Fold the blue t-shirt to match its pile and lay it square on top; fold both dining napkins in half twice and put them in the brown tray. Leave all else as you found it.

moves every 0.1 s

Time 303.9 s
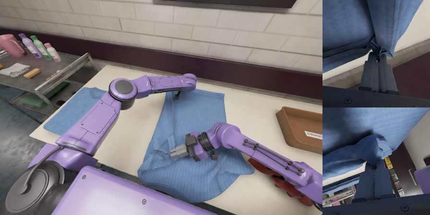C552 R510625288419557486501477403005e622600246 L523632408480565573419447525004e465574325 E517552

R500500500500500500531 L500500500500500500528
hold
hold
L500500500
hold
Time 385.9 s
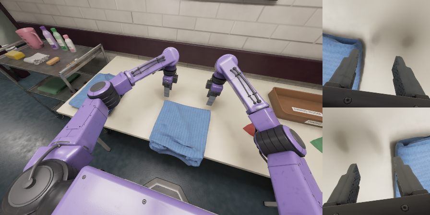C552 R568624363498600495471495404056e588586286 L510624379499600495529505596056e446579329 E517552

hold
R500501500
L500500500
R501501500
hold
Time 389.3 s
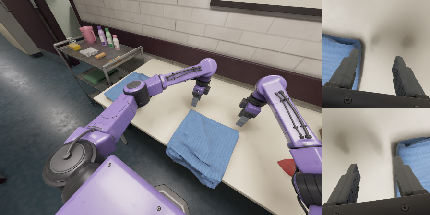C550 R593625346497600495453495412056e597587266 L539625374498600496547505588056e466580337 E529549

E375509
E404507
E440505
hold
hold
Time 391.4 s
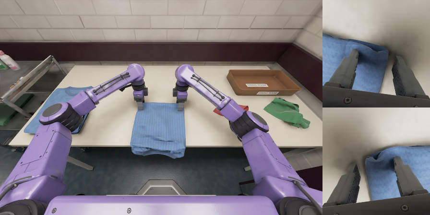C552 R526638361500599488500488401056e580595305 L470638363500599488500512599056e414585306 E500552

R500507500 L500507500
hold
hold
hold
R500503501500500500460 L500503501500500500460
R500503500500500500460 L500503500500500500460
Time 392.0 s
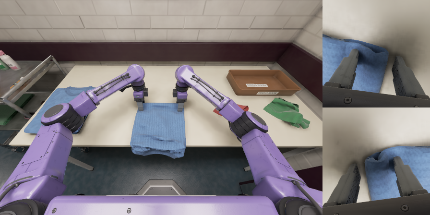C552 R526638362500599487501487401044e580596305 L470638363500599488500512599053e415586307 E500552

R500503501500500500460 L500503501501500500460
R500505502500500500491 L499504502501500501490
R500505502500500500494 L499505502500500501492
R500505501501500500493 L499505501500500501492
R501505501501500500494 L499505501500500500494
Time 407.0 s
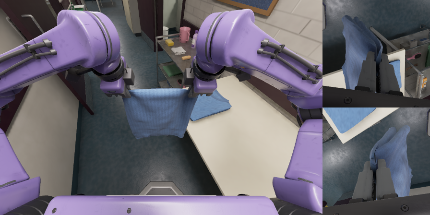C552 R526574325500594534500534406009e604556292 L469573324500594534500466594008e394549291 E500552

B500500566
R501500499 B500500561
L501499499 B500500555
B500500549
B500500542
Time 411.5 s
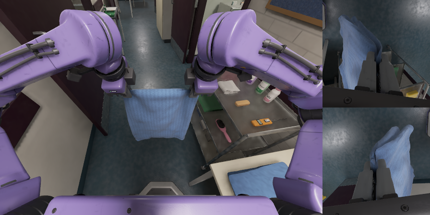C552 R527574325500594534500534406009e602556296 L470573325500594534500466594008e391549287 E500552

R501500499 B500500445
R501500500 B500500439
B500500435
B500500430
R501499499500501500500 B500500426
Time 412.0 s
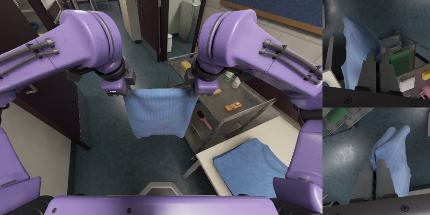C552 R527574325500594534501534406009e601556297 L470573325500594534499466594008e391549286 E500552

B500500422
L501499499500501500500 B500500419
B500500416
R501500499 B500500414
B500500413
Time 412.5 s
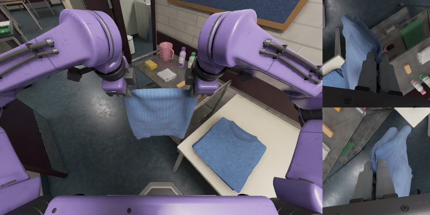C552 R527574325500594534500534406009e601556297 L470573325500594534500466594008e390549286 E500552

B500500412
L500500500 B500500412
B500500412
B500500413
B500500414
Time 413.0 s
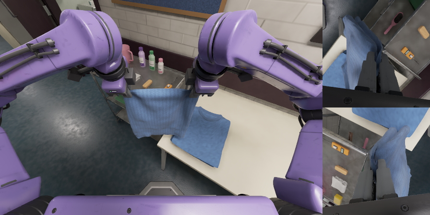C552 R527574325500594534500534406009e601556297 L470573325500594534500466594008e390549286 E500552

B500500416
B500500419
B500500422
B500500426
B500500430
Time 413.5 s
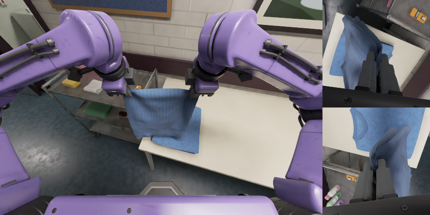C552 R527574325500594534500534406009e603556294 L470573325500594534500466594008e392549289 E500552

B500500435
R499499500 B500500439
L499499499 B500500445
B500500451
B500500457
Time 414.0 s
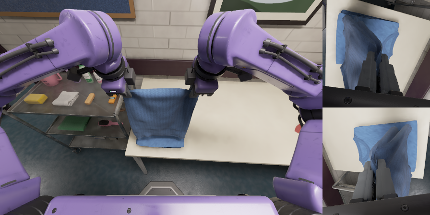C552 R527574325500594534500534406009e602556296 L470573325500594534500466594008e391549287 E500552

L499500499 B500500463
B500500470
R499500500 B500500477
B500500484
L498500500 B500500491
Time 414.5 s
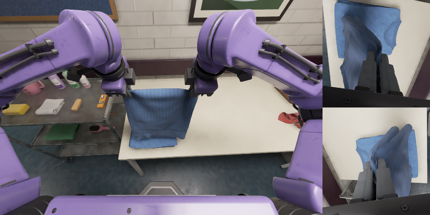C552 R527574325500594534500534406009e603556294 L470573325500594534500466594008e392549289 E500552

R499500500500500500500
hold
hold
hold
hold
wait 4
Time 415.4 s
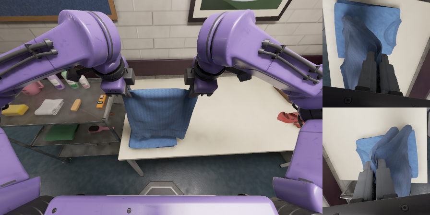C552 R527574325500594534500534406009e603556295 L470573325500594534500466594008e392549289 E500552

hold
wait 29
R496499514501500500500 L496499513501500500500
R491498528501499500500 L491499526501499500500
R488499539502499500500e482504513 L488499536502498500500
R487499542502498500500e482506513 L487500538
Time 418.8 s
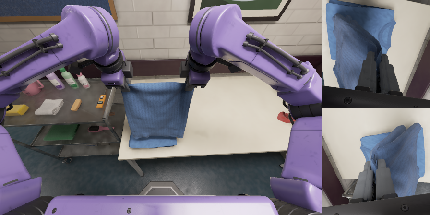C552 R524573335500594535501535406009e599557298 L467573334500594535498465594008e392551290 E500552

R487499542503498500500 L488499537503499501500
R488498540503498501500 L489499536503499501500e504512508
R488498539503499501500 L489499536503498500500e505513509
R489499540503499501500 L489499537503498500500
R489500541503498500500e479506510 L489499538503498500500
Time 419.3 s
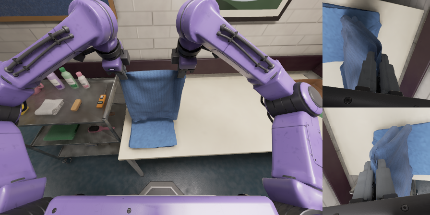C552 R518573354498593538504538408009e589561304 L461573351499592538496462592008e394556294 E500552

R490500541503498500500 L490500538
R491498538503498500500 L492500535503499500500
R493498534503499501500 L494499532e510508509
R494500531503500501500 L494499529e510509509
R494501529 L495500528502500500500
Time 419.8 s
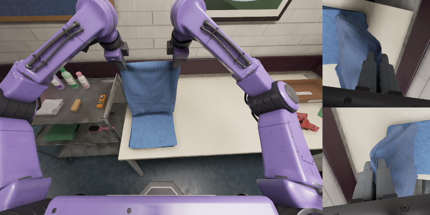C552 R515573370498591541505541409009e579563308 L458573367498591540495460591008e399559298 E500552

R494501528502500500500 L495501527
R494501528502500500500e479505504 L495502527502500501500
R495501528503500500500 L495502526502500501500
R495502528 L495502527503500500500
R495502528 L495502527
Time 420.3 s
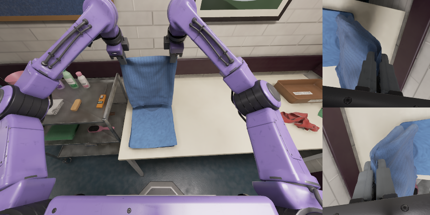C552 R512574383498591542506542410009e569564309 L455574380497590543495457590008e404561301 E500552

R495503528503500501500 L495503527502500500500e513507508
R495503528e478499501 L496504527502500501500
R495504528 L496505527
R495505528502500500500 L497505528503500500500
R496504527503500500500 L496505528503500500500
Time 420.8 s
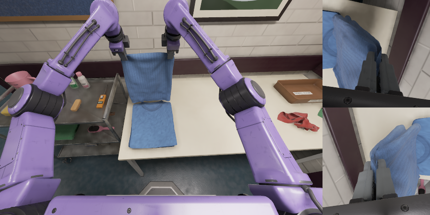C552 R510577396497590544506544410009e557562309 L453577392497590544495455589008e411564305 E500552

R496504527 L497505527503500500500
R497505525503500501500 L497505525
R499503517 L499503517
hold
hold
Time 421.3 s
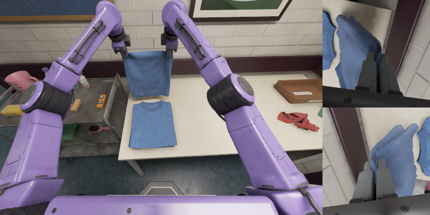C552 R510579404497588546505547412009e546557307 L453579401497589546495454589008e418563307 E500552

hold
L500499499501500500500
hold
hold
L500499500
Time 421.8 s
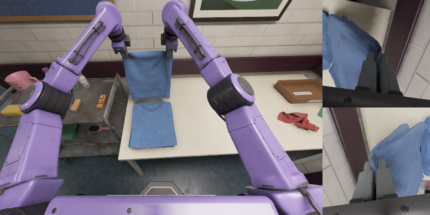C552 R509578404497588547505547412009e546557307 L452579401497588547494453588008e418563307 E500552

hold
R500498499
R500498499
hold
hold
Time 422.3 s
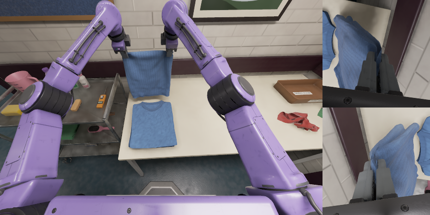C552 R509578404497588547505547412009e546557307 L452578401497588547494453588008e418563307 E500552

hold
hold
hold
hold
hold
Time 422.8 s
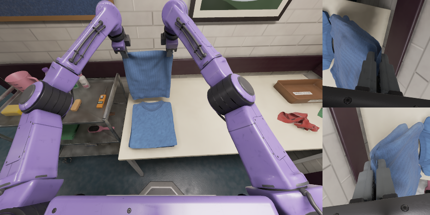C552 R509578404497588547505547412009e546557307 L452578401497588547494453588008e418563307 E500552

hold
hold
hold
hold
hold
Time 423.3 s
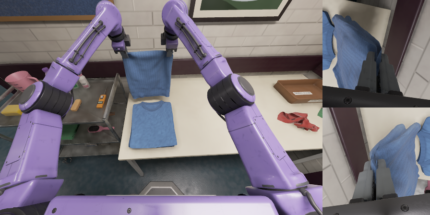C552 R509578404497588547505547412009e546557307 L452578401497588547494453588008e418563307 E500552

hold
hold
hold
hold
hold
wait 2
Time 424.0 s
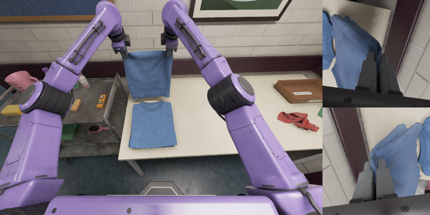C552 R509578404497588547505547412009e546557307 L452578401497588547494453588008e418563307 E500552

hold
hold
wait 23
R501505499501500500500 L501506499501500500500
R502512498502500500500 L502512498502500500500e493511500
R503517497502500500500 L502516497e490515498
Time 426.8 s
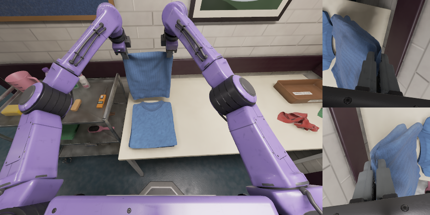C552 R510580404497588548506548412009e550560308 L453580401497588548494452588008e417565307 E500552

R503517495502500500500 L502516496502501500500
R502515492503500500500e524523506 L502515492503501501500
R501513489503501500500 L501514488504500500500
R501510485504501501500 L501511484503500500500
R501507483 L501508483503500500500
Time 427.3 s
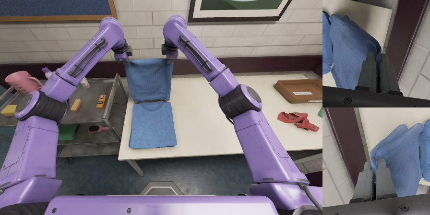C552 R510587400497586552505552415009e561570310 L454587397497586552495448585008e409570305 E500552

R502507481503500501500 L502506482
R502507480502500500500 L501506481503500500500
R502508478503500500500 L501508478503500500500e480510490
R501509475504500500500e524515496 L501510474504500501500e479512489
R501510473505500500500e525516495 L501511472504500501500
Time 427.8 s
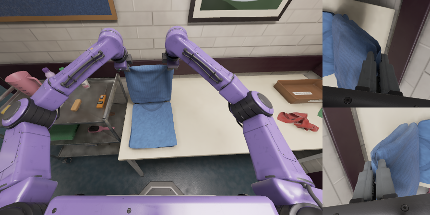C552 R511590392497583556505556417009e573576310 L454591388497583555495445583008e400574300 E500552

R502512472504500500500e524515494 L502511472505500501500
R502512473504500501500e522512494 L503512473504500500500
R502513473504500501500e521513493 L502513474504500500500
R502516473504500500500 L502516473504500500500
R502518473504500500500 L501518473505500500500
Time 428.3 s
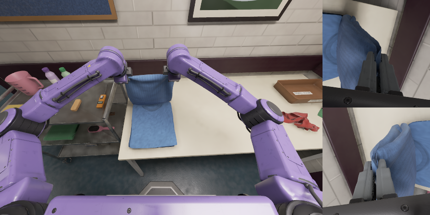C552 R512596378496578562504562422008e584582306 L455597375496578562495438578008e391578294 E500552

R502521473504500500500 L502520473505500500500
R502522474505500500500e517514491 L502522474504500501500
R502523475505500500500e514516491 L502523474504500501500
R502524475505500500500 L502524475504500501500
R502524475504500501500 L502524475505500500500
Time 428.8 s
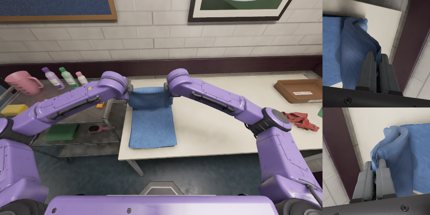C552 R513607366496573568505568427008e592588302 L456607363496573568495432573008e385582287 E500552

R502525475504500501500 L502524475505500500500
R502524476504500500500e511515490 L502524475505500500500e491513487
R501524475505500500500 L502524475504500501500
R501524476505500500500 L501524476504500501500
R502524476505500500500 L501524476505500501500
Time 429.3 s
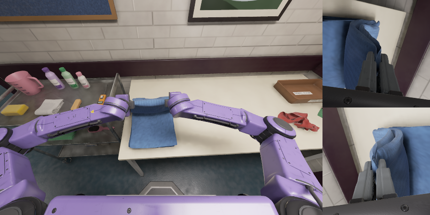C552 R513618354495568573504573432008e597594298 L457618351495568573496427568008e381586282 E500552

R502524476505500500500 L501524476505500500500
R502524475505500500500e506516489 L502524475505500500500
R502525476505500500500e505517489 L501525476505500500500
R501526476505500500500e504517489 L502526476505500501500
R501526477505500501500e504515489 L501526477505500501500
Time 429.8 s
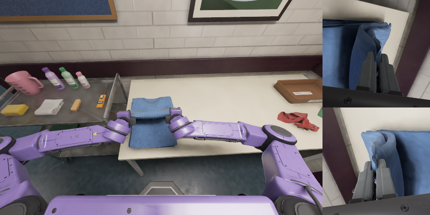C552 R514628345495563578504578438008e600601293 L457629341495563578496422563008e378592277 E500552

R501524478504500501500 L501523478504500500500
R501516485 L501516485503500500500
L501507492
R500501498
hold
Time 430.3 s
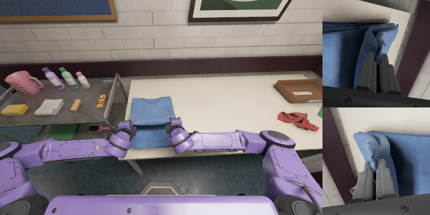C552 R515636337495559580504581441008e601605290 L458637334495559581496419559008e378595275 E500552

R500499500501500500500
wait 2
R500500500
hold
R500501500 L500500501
hold
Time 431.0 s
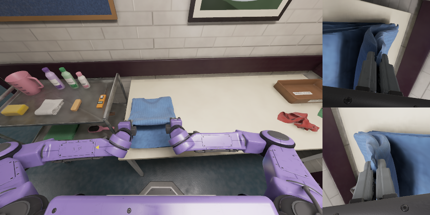C552 R515636337495559581504581441008e601605290 L458637334495559581496419559008e378595275 E500552

L500500501
R500500500
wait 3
R500506494501500500500 L500506494501500500500
R501512489502500500500 L501513489503500500500e500510494
R501517485503500500500 L501518485e500513493
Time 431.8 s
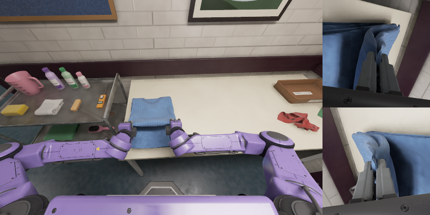C552 R514638336495558581504581442008e601606289 L458638333495559581496419558008e378596274 E500552

R501517484504500500500 L501517484503500500500
R501518484503500500500 L501517484503500500500
R501517485503500500500 L501516484504500500500
R501516485503500500500 L501516484504500501500
R501515485503500500500 L501515485503500501500
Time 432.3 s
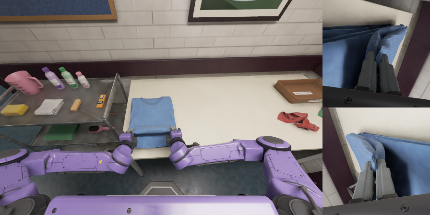C552 R515646329495554584504584446008e602610286 L458646325495553584497416553008e379601271 E500552

R501515486503500501500e498501500 L501515486503500500500e503504501
R501515487503500501500e496497505 L501515487503500500500e505496511
R501514488503500500500e494494508 L501514488503500500500e508491520
R501513488503500500500e493497508 L501514488503500501500e511492523
R502513488503500500500e493497507 L501513488503500501500e512494521
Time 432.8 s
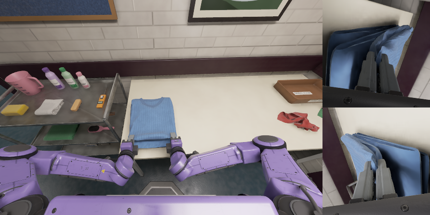C552 R515653323494550586503587450008e600610288 L459653320495550587497413550008e382600277 E500552

R502512489503500500500e493498507 L501513488503500500500e512498517
R501509492e494499504 L501508492e508499511
Re497500502
hold
hold
hold
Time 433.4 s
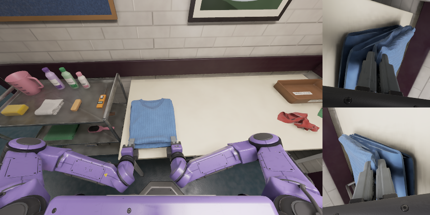C552 R516657320494547588503588453008e598609290 L459657316495547588497412547008e385600281 E500552

hold
R500499499501500500500
hold
hold
R500500500
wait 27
R501501497499500500500 L500501497499500500500
R501502494498500500500e499498503 L500502494e502499503
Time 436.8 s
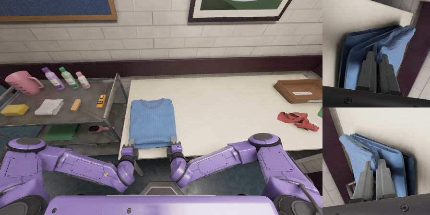C552 R516657319494547588503588453008e598609290 L459657316495547588497412547008e385600281 E500552

Re498497503 L500502494499500500500
hold
hold
hold
hold
hold
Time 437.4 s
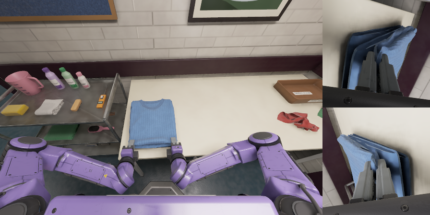C552 R516657318494548587503588452008e597609291 L459658315495548587497412548008e385600282 E500552

R500500499500500500513 L500500500500500500513
hold
hold
L500502500499500500500
hold
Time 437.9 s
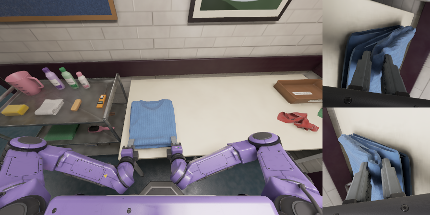C552 R516657318494548587503588452021e597609291 L459657315495548588497412548020e385599282 E500552

hold
hold
B497500500
B486500499
B471500499
B458500500
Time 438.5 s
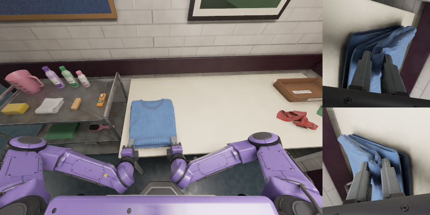C553 R516657317494548587503588452020e597608287 L459657314495548587497412548020e385599278 E500552

R500499494 B453500500
L500500496 B458500500
B471500500
hold
hold
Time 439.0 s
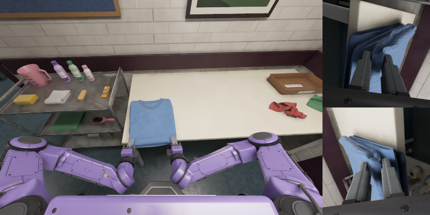C552 R516657319494548588503588452021e597609292 L459657316495548588497412548021e385600284 E500552

hold
hold
hold
R500499499 L500499499
hold
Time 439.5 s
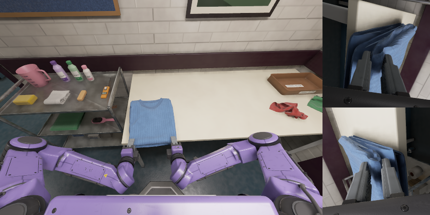C552 R516657318494548587503588452021e597609291 L459657315495548587497412548021e385599282 E500552

R500499500 L500499499
R500495499 L500495499
R500491499e499494504 L500492498e500494503
R500489498e499491506 L500488499e501492505
R500490499e498491507 L500490499e501492505
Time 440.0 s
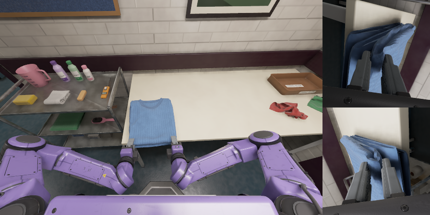C552 R516655318494548587503588452021e597607292 L459655314495549587497413549021e385598283 E500552

R500494499 L500493500e500495503
hold
hold
hold
R500500500500500500534 L500500500500500500534
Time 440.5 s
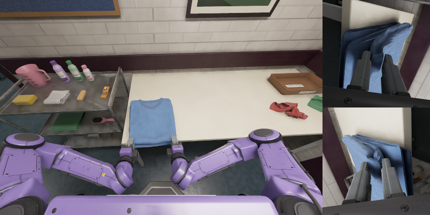C552 R516653317494548587503587452021e597606293 L459653314495549587497413549021e385596284 E500552

hold
hold
hold
hold
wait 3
B494500500
